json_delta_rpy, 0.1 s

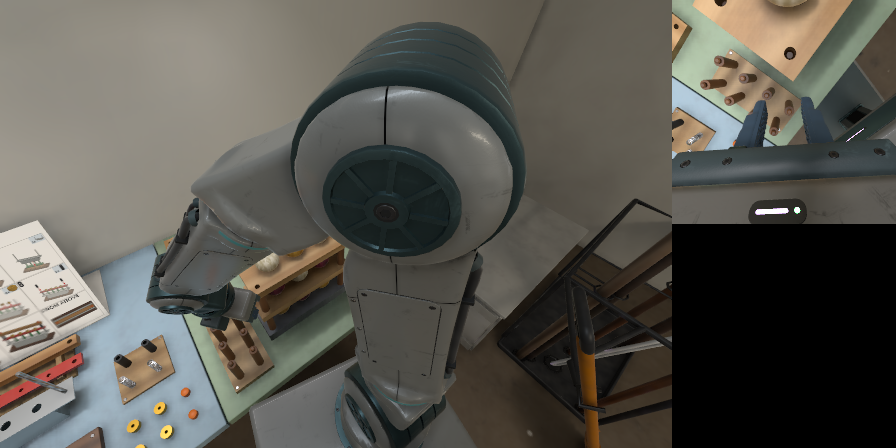R 317 179 228, 23 -18 -96, -59 -80 1, 36. Base. Camera -4 117 771, 62 -28 -73, -41 -91 0

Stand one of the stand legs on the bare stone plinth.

{"arm": {"position": {"x": 6.6, "y": 4.8, "z": -21.4}, "rotation": {"roll": 0.0, "pitch": -0.8, "yaw": 0.1}}}
